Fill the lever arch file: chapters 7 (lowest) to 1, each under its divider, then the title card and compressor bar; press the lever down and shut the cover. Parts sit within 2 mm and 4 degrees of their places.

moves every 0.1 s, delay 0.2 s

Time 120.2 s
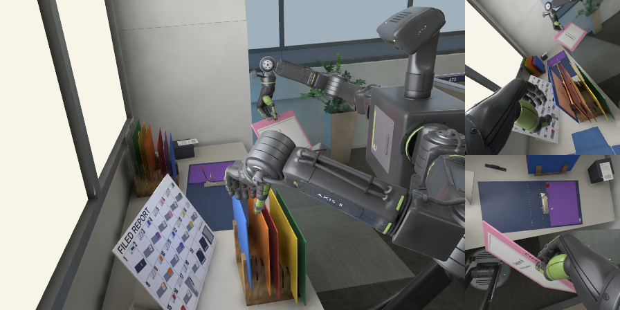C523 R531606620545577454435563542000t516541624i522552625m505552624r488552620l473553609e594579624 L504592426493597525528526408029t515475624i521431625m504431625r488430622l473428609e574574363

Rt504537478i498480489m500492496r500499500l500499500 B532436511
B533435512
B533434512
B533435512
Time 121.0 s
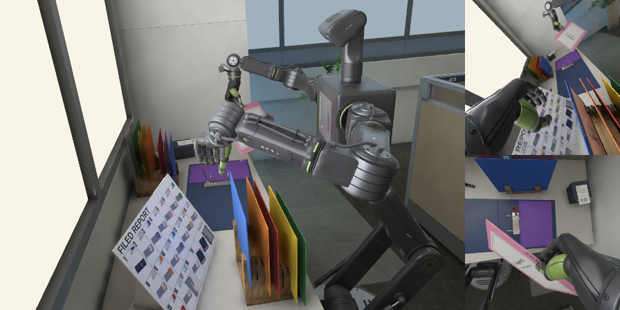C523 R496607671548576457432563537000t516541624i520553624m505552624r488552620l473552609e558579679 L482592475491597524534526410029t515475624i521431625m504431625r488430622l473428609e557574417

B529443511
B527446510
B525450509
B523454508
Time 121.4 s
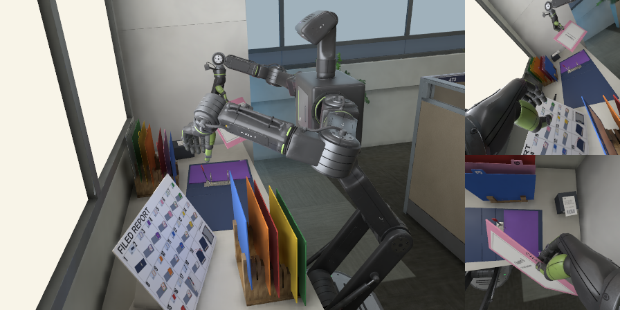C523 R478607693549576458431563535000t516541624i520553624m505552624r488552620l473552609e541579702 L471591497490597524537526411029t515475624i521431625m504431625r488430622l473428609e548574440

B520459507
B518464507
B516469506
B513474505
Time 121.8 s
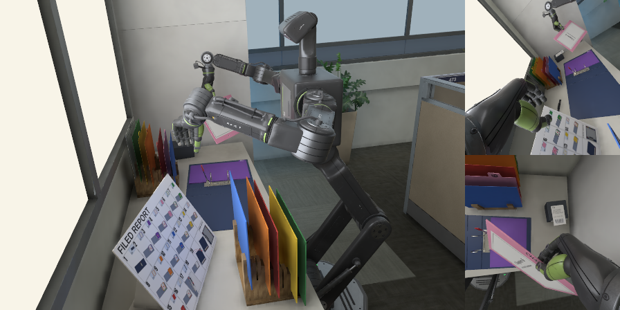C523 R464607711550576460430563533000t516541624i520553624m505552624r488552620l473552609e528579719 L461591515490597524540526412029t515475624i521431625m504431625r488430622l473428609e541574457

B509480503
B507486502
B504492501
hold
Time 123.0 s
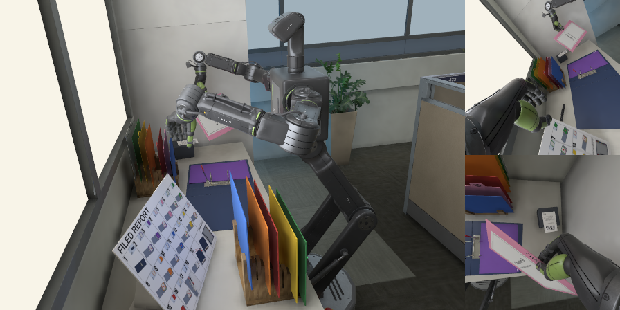C523 R457607719551576460430563532000t516541624i520553624m505552624r488552620l473552609e521579728 L457592523490597524541526412029t515475624i521431625m504431625r488430622l473428609e537574467

hold
R501500499
R501503498498502499500
R502507497497504498500
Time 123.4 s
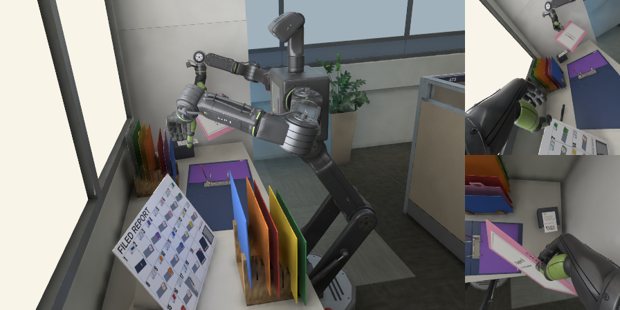C523 R457606719551577461430563532000t515541624i520553624m505552624r488552620l473551609e521579728 L457592523490597524541526412029t515475624i521431625m504431625r488430622l473428609e537574467

R503511496495505496500
R504516494493507495500
R505522491491510494500
R506527490489512493500
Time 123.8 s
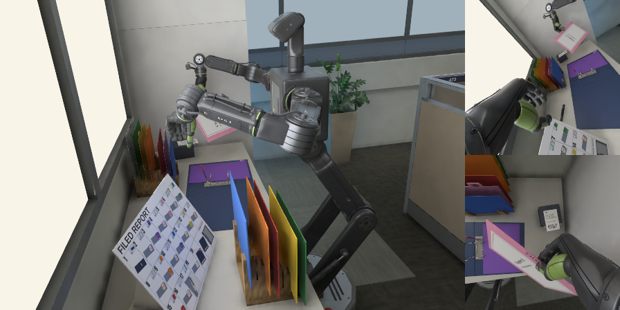C523 R457611717551572453434568533000t515541624i520553624m505552624r488552620l473551609e522580728 L457592523490597524541526412029t515475624i521431625m504431625r488430622l473428609e537574467

R506531489488513492500
R506533488487514492500
R507534487487514492500
R507534487487514491500
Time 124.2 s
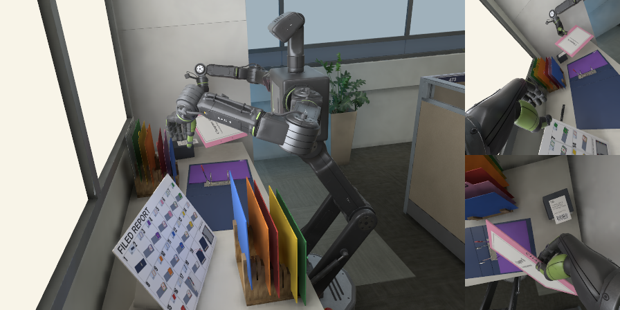C523 R459625711547555431450581530000t515541624i520553624m505552624r488552620l473551609e524582729 L457592523490597524541526412029t515475624i521431625m504431625r488430622l473428609e537574467

R507533487487514491500
R508534487486515492500
R508534487486515492500
R508534487487514491500
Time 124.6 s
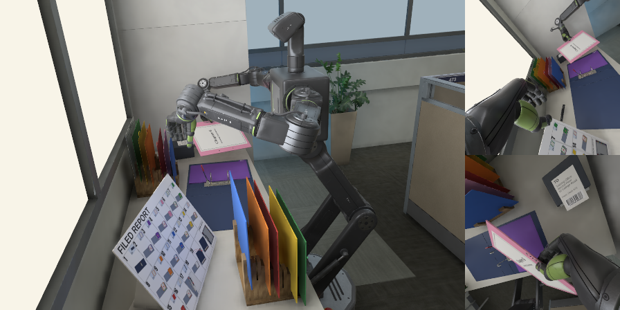C523 R461637705538536415464591522000t515541624i520553624m505552624r488552620l473551609e526585729 L457592523490597524541526412029t515475624i521431625m504431625r488430622l473428609e537574467

R508534486487514491500i500479490r500498499l500499500
R508533486487514492500
R507531487488513493500
R507527488490511493500
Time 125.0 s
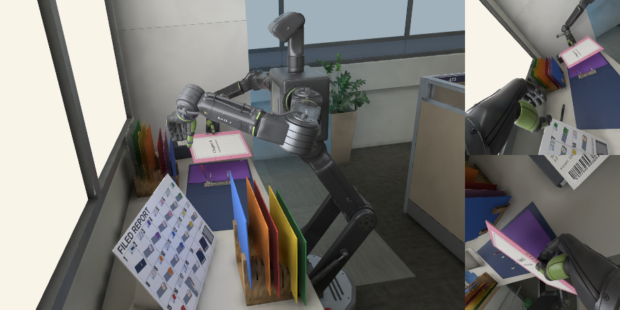C523 R463652699521513403480598509000t515541624i520553625m505552624r488551620l473550609e526591728 L457592523490597524541526412029t515475624i521431625m504431625r488430622l473428609e537574467

R506521490492509494500e495511497
R505516492493507496500
R503510495495505497500
R503506496497503498500
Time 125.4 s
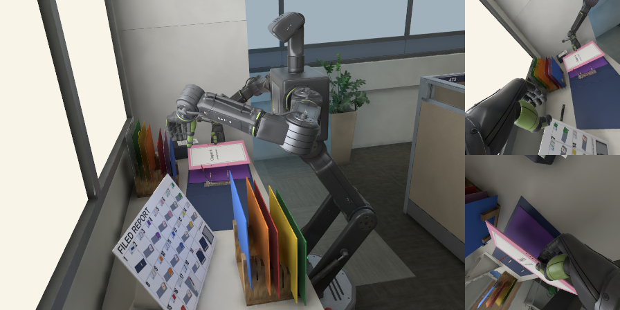C523 R464663694507497400490599497000t515541624i520553625m505552624r488551620l473550609e525596727 L457592523490597524541526412029t515475624i521431625m504431625r488430622l473428609e537574467

hold
hold
hold
hold
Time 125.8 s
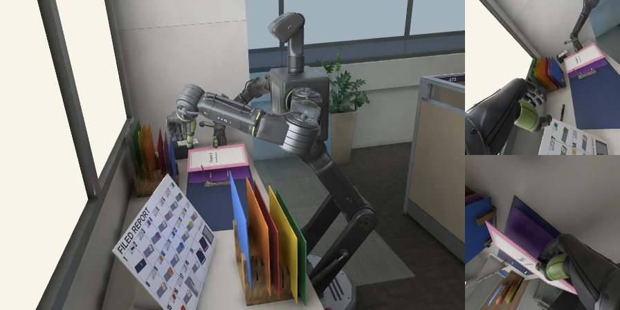C523 R464665693503494400491599493000t515541624i520553625m505552624r488551620l473550609e525598727 L457592523490597524541526412029t515475624i521431625m504431625r488430622l473428609e537574467

R501499500
hold
hold
hold
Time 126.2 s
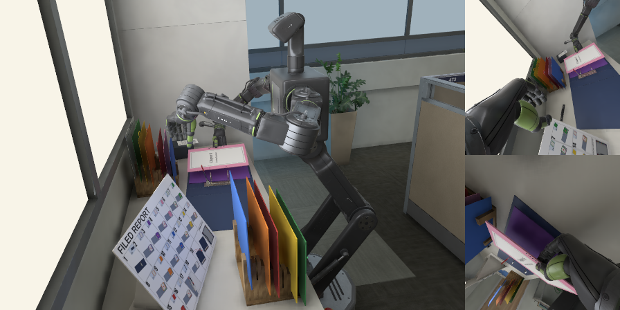C523 R464665693503494400491599494000t515541624i520553625m505552624r488551620l473550609e525598727 L457592523490597524541526412029t515475624i521431625m504431625r488430622l473428609e537574467

R501499498
R501500497
R502502496
R502503495500500501500
R502503494500500502500
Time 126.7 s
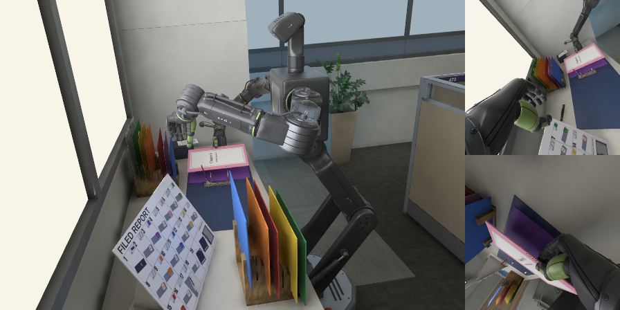C523 R464666693503494400491599494000t515541624i520553625m505552624r488551620l473550609e525598727 L457592523490597524541526412029t515475624i521431625m504431625r488430622l473428609e537574467

R503502495
R503502496
R502502497
R501504498
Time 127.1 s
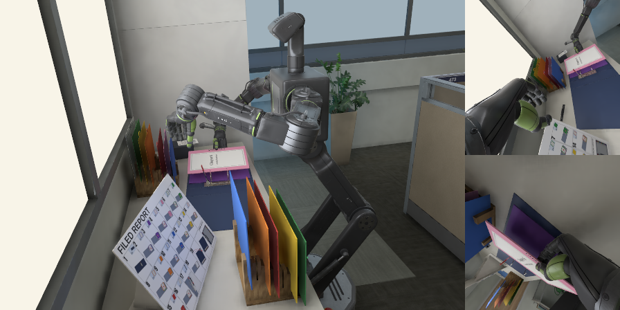C523 R465668691503494400490599494000t515541624i520553625m505552624r488551620l473550609e525598727 L457592523490597524541526412029t515475624i521431625m504431625r488430622l473428609e537574467

R501506501
R501508501m500494497r500499500
R501508500500500501500
R500507500505500501500
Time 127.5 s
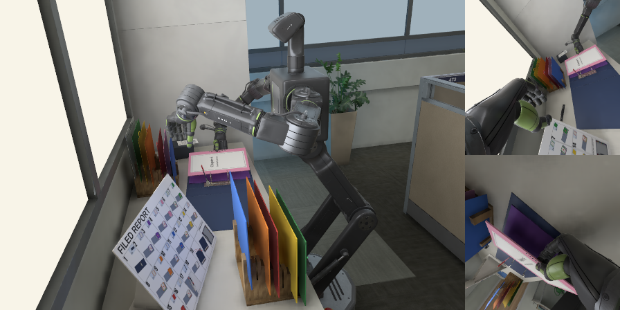C523 R465670691503494400490599494000t515541624i520553625m505552624r488551620l473550609e524600726 L457592523490597524541526412029t515475624i521431625m504431625r488430622l473428609e537574467

R500505500510500501500e506494503
R501505500515500501500
R501507501519500501500
R501507500521500501500
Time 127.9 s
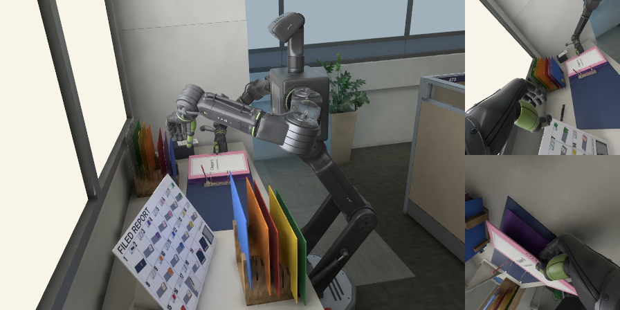C523 R465675691503508400489599508000t515541623i520553625m505552624r488551620l473550609e526598727 L457591523490597524541526412029t515475624i521431625m504431625r488430622l473428609e537573467

R500506500521500501500
R501505500521500501500
R500504499520500501500t504535479r500497499
R500503499517501501500
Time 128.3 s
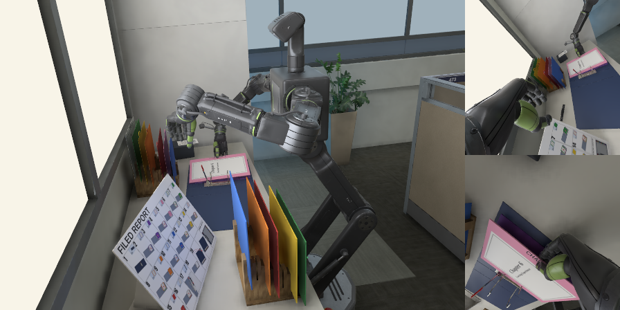C523 R465679691503534406488593534000t516542623i520554625m505553624r488552621l472551610e528592729 L457592523490597524541526412029t515475624i521431625m504431625r488430622l473428609e537573467

R501502499514501500500t503534480i499477488m500493497r501496498l502496498
R501501499508501500500
hold
Ri498479490l503493497
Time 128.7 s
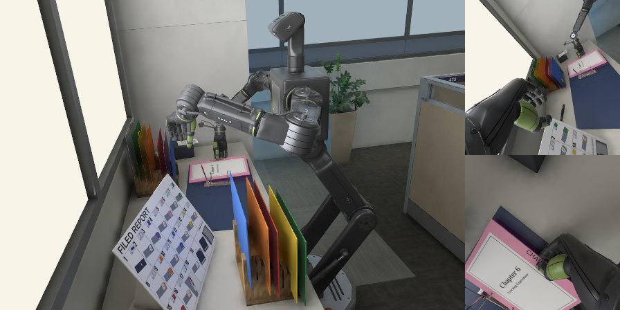C523 R465681691501555417487583555000t516542623i521555626m504554625r488553621l472555610e529589729 L457592523490597524541526412029t515475624i521431625m504431625r488430622l473428609e537573467

R501499500501500499500
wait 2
R502500500501501499500t502534481i498478489l502494498
R503500501501502499500t501526487i499483493m500495498r500496498l502496498
Rt500509497i500494498m500498499r500499499l501499500
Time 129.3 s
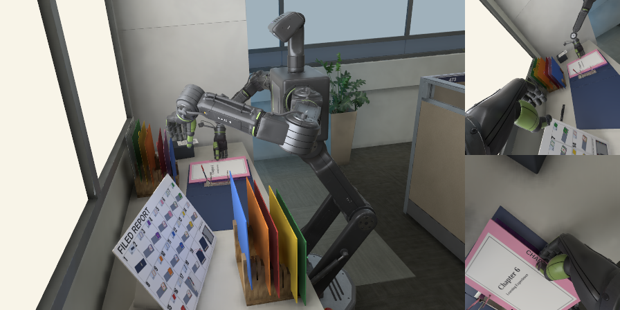C523 R465681691502555417487583554000t516542623i521555626m504554625r488553621l473554610e529589729 L457592523490597524541526412029t515475624i521431625m504431625r488430622l473428609e537573467

Rt500499500i499501500m500501500r500501500l500501500
R501499500t500497500i499503500m500503500r500503500l500502500
Rt500496500i500505500m500505500r500504500l500503500
Rt499494500i499505499m500505499r500506500l500506499
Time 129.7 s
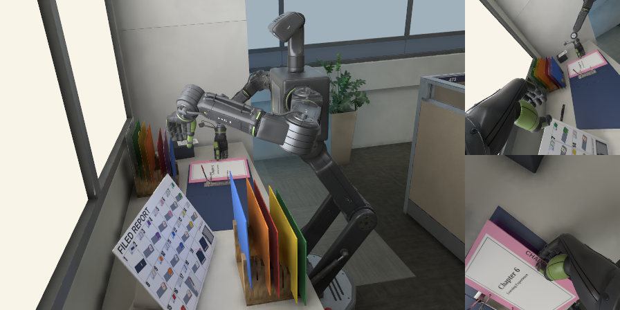C523 R466681691501555417488583555001t516540624i522556626m504555625r488555622l473556610e529589730 L457592523490597524541526412029t515475624i521431625m504431625r488430622l473428609e537573467

Rm500504500r500504500l500506499
Rt499497501i499501500l499504499
R501498503m500503501
R500493518503500500500
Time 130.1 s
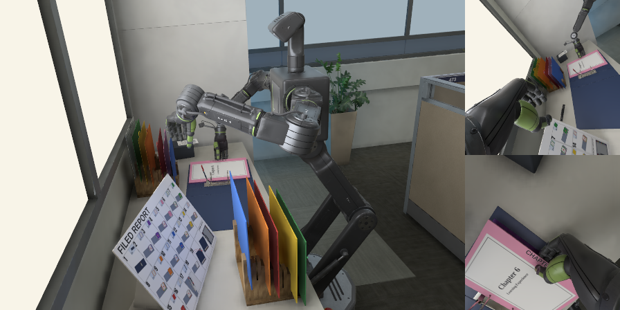C523 R466681691501556417488582555011t515534624i521561625m504559625r487561621l473562609e529589730 L457592523490597524541526412029t515475624i521431625m504431625r488430622l473428609e537573467

R499486531505500501500
R497476523505499502500i501499499
R495468507505497503500m500499500
R489463492507494505500
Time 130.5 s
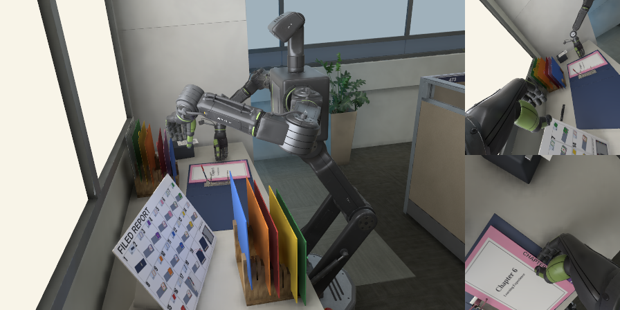C523 R465676700501560420487579560012t515534625i521561626m504562625r487561622l472563609e532585731 L457592523490597524541526412029t515475624i521431625m504431625r488430622l473428609e537573467

R484461483509491508500
R478463475511487512500
R473466470511484514500
R471468467511482515500
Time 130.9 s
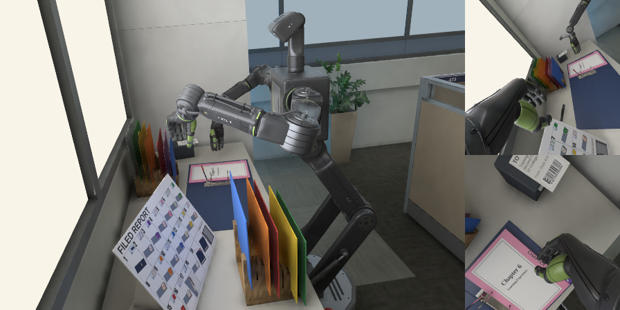C523 R460662696502569428474570566012t515534625i521560625m504561625r487561622l472563609e533581731 L457592523490597524541526412029t515475624i521431625m504431625r488430622l473428609e537573467

R472469468512482516500
R475471468513482516500
R478474469513482515500
R481476471513482515500
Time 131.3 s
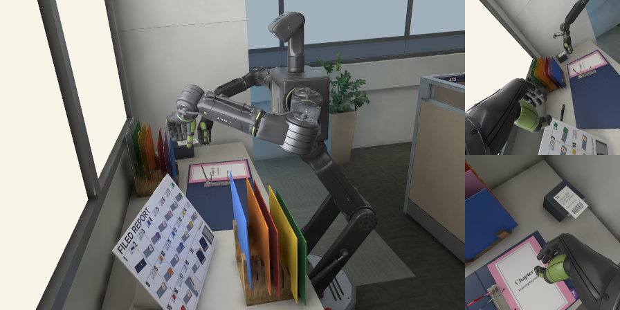C523 R447650683503582443443548567012t515534625i521560625m504561625r487561622l472563609e526585729 L457592523490597524541526412029t515475624i521431625m504431625r488430622l473428609e537573467

R483478472513482515500
R484478472513482516500
R484479473512483515500
R483479473512483515500e480504490
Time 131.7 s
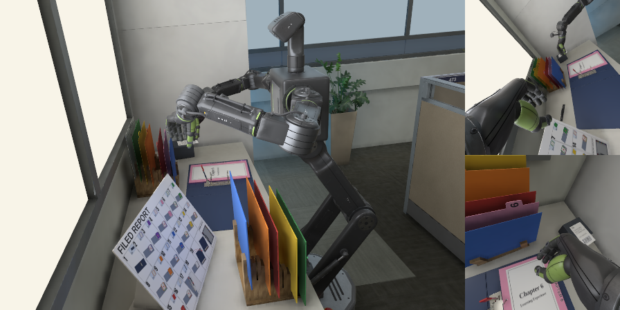C523 R438640671497592461419520555012t515534625i521560625m504561625r487561622l472563609e518590726 L457592523490597524541526412029t515475624i521431625m504431625r488430622l473428609e537573467

R481480473513482515500
R478481473513482515500
R475483473513482515500
R472484473513482515500
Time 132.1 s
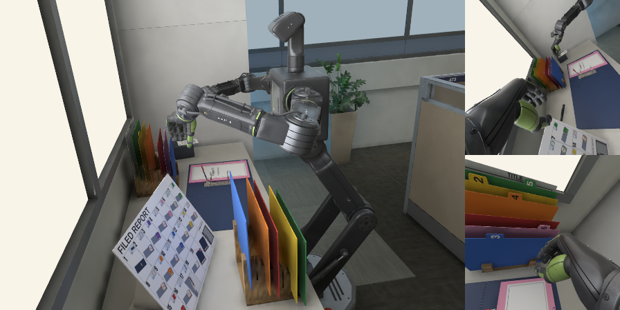C523 R428631659482596480405488529012t515534625i521560625m504561625r487561622l472563609e509592721 L457592523490597524541526412029t515475624i521431625m504431625r488430622l473428609e537573467

R471484474513482514500
R474486477511484513500
R478488481509486511500
R484491487507490508500
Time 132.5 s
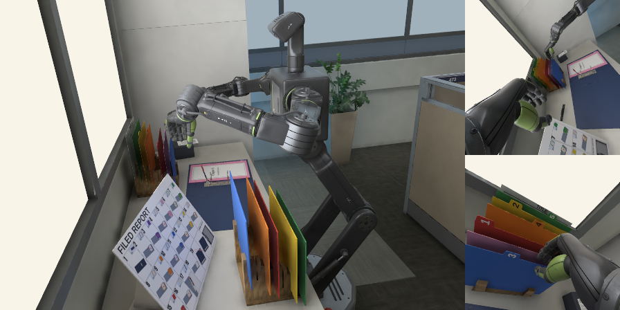C523 R416625649468594491405468502012t515534625i521560625m504561625r487561622l472563609e500595715 L457592523490597524541526412029t515475624i521431625m504431625r488430622l473428609e537573467

R490494492505493506500
R496496496
hold
hold
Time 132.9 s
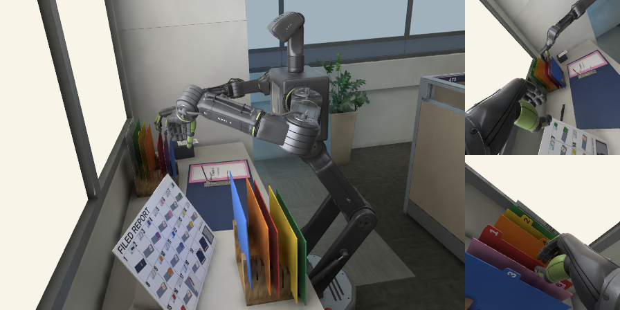C523 R409621644459591495410459486012t515534625i521560625m504561625r487561622l472563609e497595712 L457592523490597524541526412029t515475624i521431625m504431625r488430622l473428609e537573467

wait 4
R501500502
hold
hold
hold
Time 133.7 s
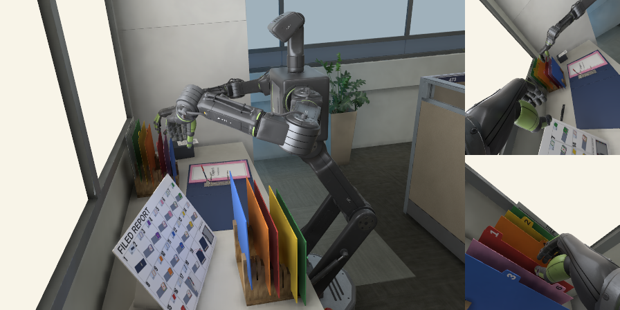C523 R409622644459591495410459486012t515534625i521560625m504561625r487561622l472563609e497595712 L457592523490597524541526412029t515475624i521431625m504431625r488430622l473428609e537573467

R503507502499500501500
R505515503498499501500
R504516503
R502513502e502502501
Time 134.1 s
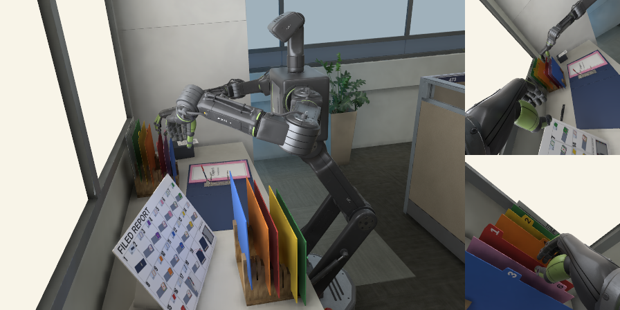C523 R410625645459591494410458486012t515534625i521560625m504561625r487561622l472563609e498597713 L457592523490597524541526412029t515475624i521431625m504431625r488430622l473428609e537573467

R500512500
R499511500
R501512500
R501513501t500506500i500497501m500498502r500495500l500495500
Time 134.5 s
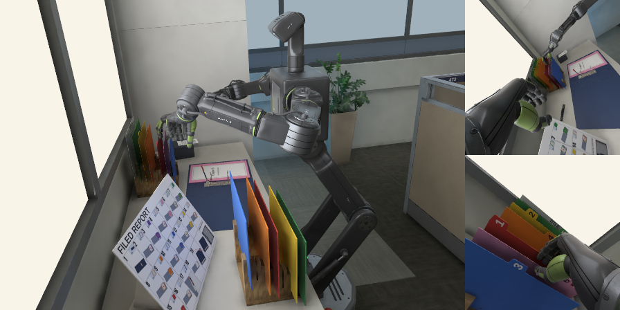C523 R410629645457590493411457486010t515534625i521560625m504557624r487561622l472563609e499598713 L457591523489597524541526412029t515475624i521431625m504431625r488430622l473428609e537573467

hold
Rt500506500i500495500r500495500
R500513501t500506500i499493500m500494500r500495500l500495500
R500513501500500497500t500500499i500494499m500494499r500495500l500495500
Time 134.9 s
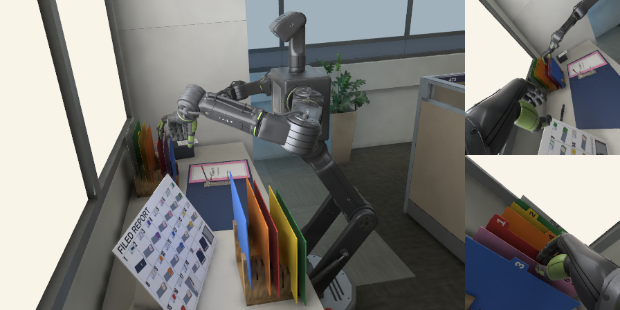C523 R410629645456589493412455486004t515538625i521557626m504558626r487556622l472558609e499598713 L458591523489597524541526412029t515475624i521431625m504431625r488430622l473428609e537573467

Rt500503499i500498499m500499499r500499500l500494500
Rt502519492i499493496m500499498r501497499
Rt505534484i499487494m500496497r501496498
Rt507542475i498481490m501492495r501494497
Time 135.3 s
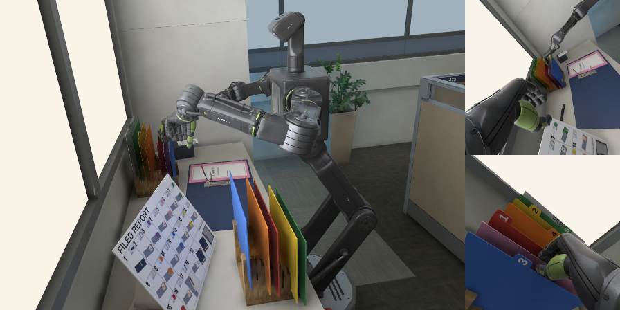C523 R410633645458590493411457486000t515539625i521553625m504553625r487554622l472553609e500599713 L457592523490597524541526412029t515475624i521431625m504431625r488430622l473428609e537573467

Rt506540477m501491495
Rr501493497l501497499
R499497500t506538477
R499493500500500499500
R498483501501499496500
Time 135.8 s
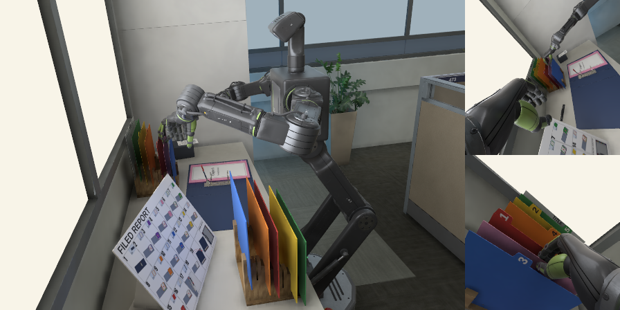C523 R410633645458591494411457485000t515542624i522553625m504553625r488554622l472553609e499599713 L457592523490597524541526412029t515475624i521431625m504431625r488430622l473428609e537573467

R498472501501498493500
R497460501503497489500
R497453500504495485500
R497446500503494485500
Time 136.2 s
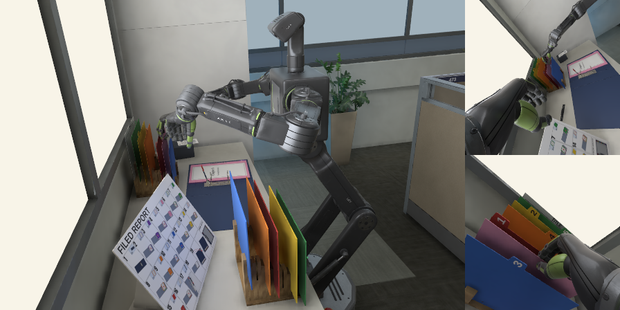C523 R410625645466594494408465482000t516543624i522553625m504553625r488554622l473552609e496592712 L457592523490597524541526412029t515475624i521431625m504431625r488430622l473428609e537573467

R498442500502493488500
R500438501501493492500e486468489
R501437502500494496500
R501435503500494499500t504536478i497479489m500491495
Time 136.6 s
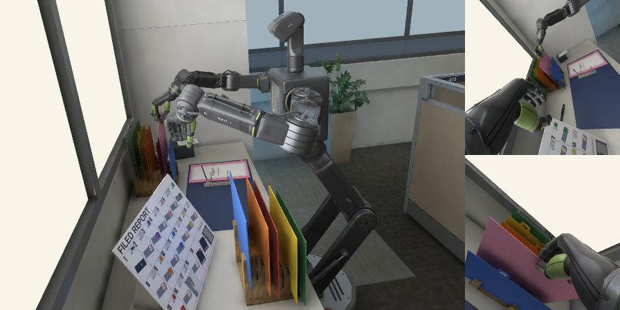C523 R409599645487599496405486471000t516543623i522554625m504553624r488551621l473550608e489579707 L457592523490597524541526412029t515475624i521431625m504431625r488430622l473428609e537574466

R500437503499494500500
R500444503499495500500
R500453503499496500500
R500465502499497501500
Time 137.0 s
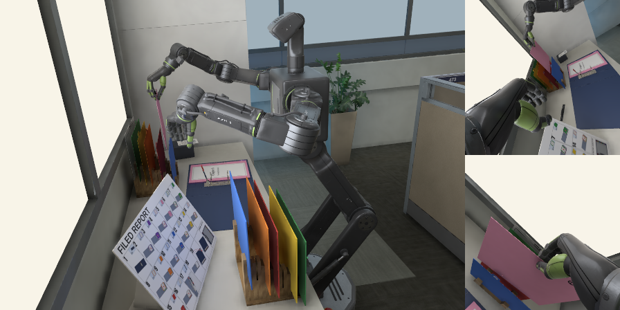C523 R409576646488599494408487464000t515543623i521554625m503552624r488550620l473550608e485568702 L457592523489597524541526412029t515475624i521431625m504431625r488430622l473428609e537574467

R501477502499498501500
R501489501
R501496501
R501499501500500500500
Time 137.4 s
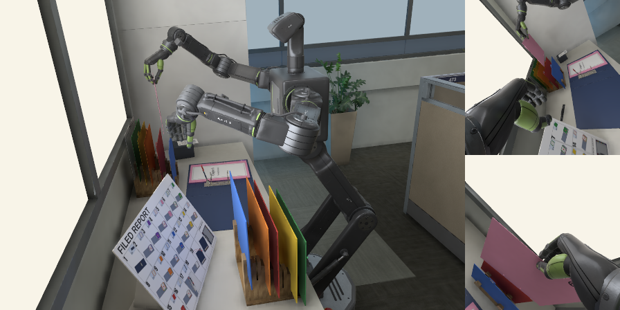C523 R409563647488599492409486460000t515543623i521554625m503552624r488550620l473550608e484564699 L457592523490597524541526412029t515475624i521431625m504431625r488430622l473428609e537574467

hold
hold
R504503505499502498500
R507507509498504496500
R511512516497507492500
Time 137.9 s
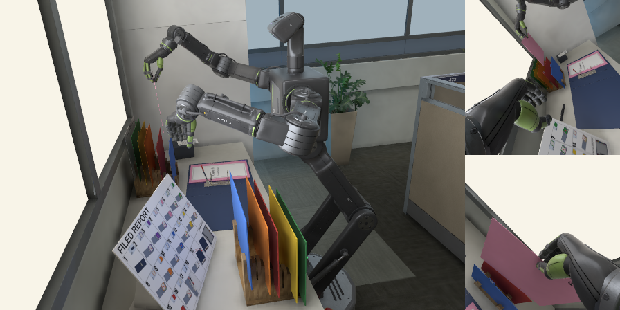C523 R410563647489599492409487461000t515543623i521554625m503552624r488550620l473550608e484564700 L457592523490597524541526412029t515475624i521431625m504431625r488430622l473428609e537574467

R515517522496510489500e511504515
R519523529495514486500
R522528534494516484500
R524531536493517482500
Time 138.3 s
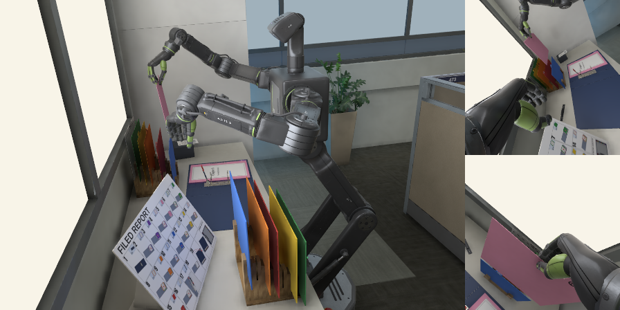C523 R416571656502599486403499476000t515543623i521554625m503552624r488550620l473550608e489566706 L457592523490597524541526412029t515475624i521431625m504431625r488430622l473428609e537573466

R525530537493518482500
R525530537493518482500m502492496r500498499
R525531537493518481500
R525532537493517481500
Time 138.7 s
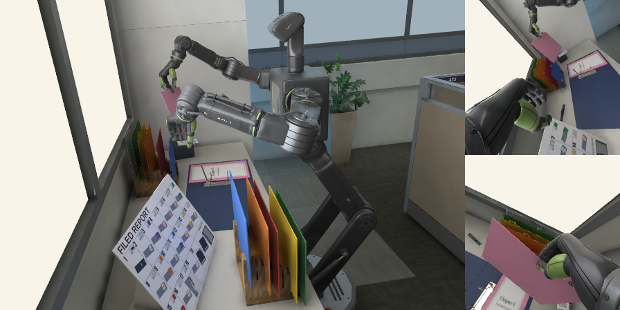C523 R427585671522593472403523500000t515543623i521554625m503552624r488550620l473550608e498572716 L457592523490597524541526412029t515475624i521431625m504431625r488430622l473428609e537573467

R525532536493517482500
R525532536493518482500
R526532536493518481500
R526533534493517482500
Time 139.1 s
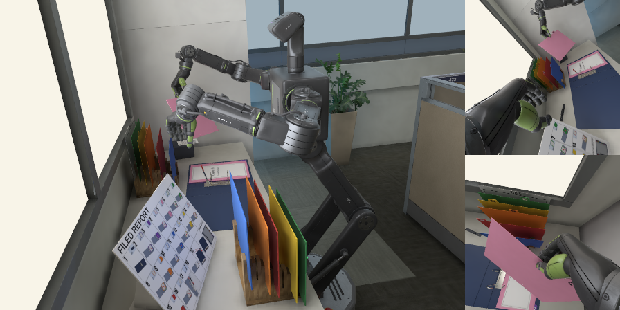C523 R437597683535582456413547518000t515543623i521554625m505552624r488550620l473550608e509577723 L457592523490597524541526412029t515475624i521431625m504431625r488430622l473428609e537573467

R525535531492517483500
R524538525491518484500
R522541517490518485500
R522544509488518487500
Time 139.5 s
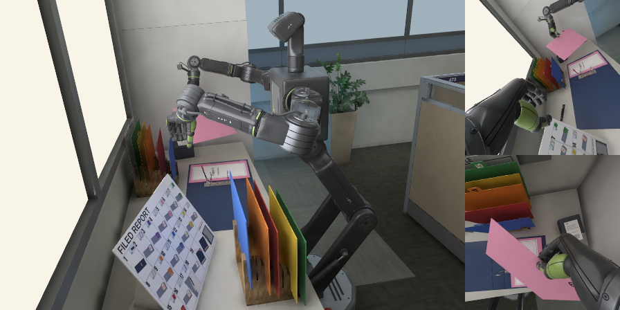C523 R449614698540563434439573532000t515543623i521554625m505552624r488550620l473550608e520580728 L457592523490597524541526412029t515475624i521431625m504431625r488430622l473428609e537573467

R521547504487519488500t504536478m500493497
R521548500486519489500
R521549498486519490500
R520548498487519490500
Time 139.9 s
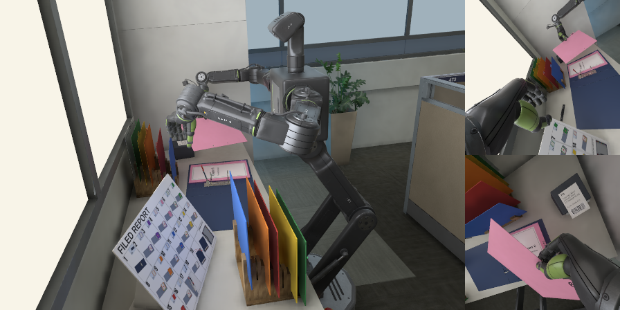C523 R457634699529540413463588529000t515543623i521554625m505552624r488550620l473550608e528581730 L457592523490597524541526412029t515475624i521431625m504431625r488430622l473428609e537573467

R519547497488518491500
R516543495490514492500
R513538493493511494500
R508530492496507497500
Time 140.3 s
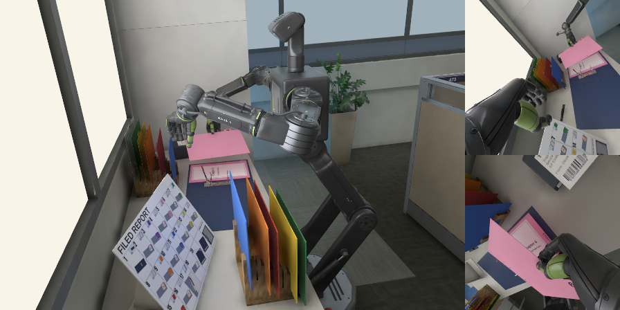C523 R464653697509520403481596518000t515543623i521554625m505552624r488550620l473550608e531584731 L457592523490597524541526412029t515475624i521431625m504431625r488430622l473428609e537573467

R505522492498503498500
R503515493499501499500
R502508496e495501499
R501503498
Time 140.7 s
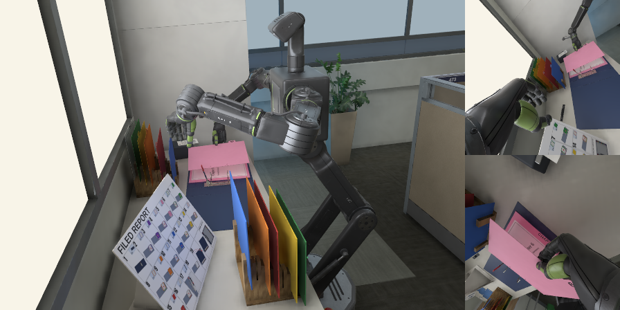C523 R465663694504516401486598515000t515543623i521554625m505552624r488550620l473550608e529588730 L457592523490597524541526412029t515475624i521431625m504431625r488430622l473428609e537573467

R501499499
R502499499
hold
hold
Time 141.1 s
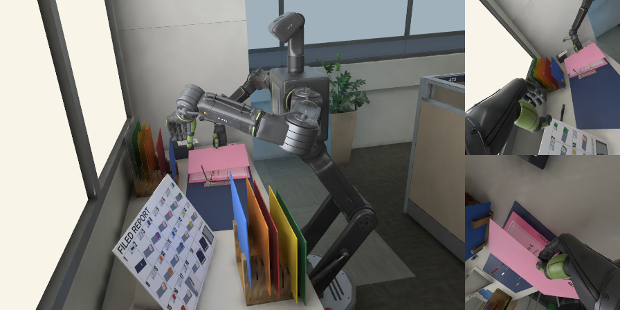C523 R465665694503516401486598515000t515543623i521554625m505552624r488550620l473550608e528587730 L457592523490597524541526412029t515475624i521431625m504431625r488430622l473428609e537574467

hold
hold
R501498499
hold
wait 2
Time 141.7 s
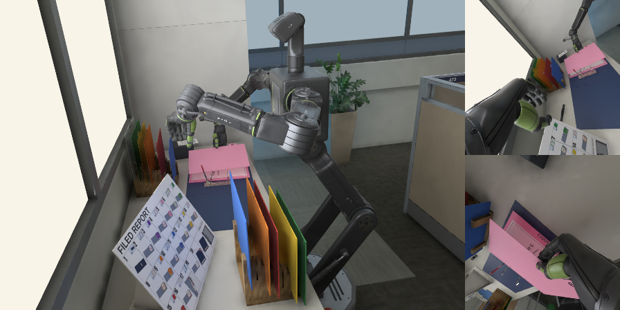C523 R465665693503516401486598515000t515543623i521554625m505552624r488550620l473550608e528587730 L457592523490597524541526412029t515475624i521431625m504431625r488430622l473428609e537574467

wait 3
R502502495499501501500
R503506492498501503500
R503506492498501503500
R502504494498501502500
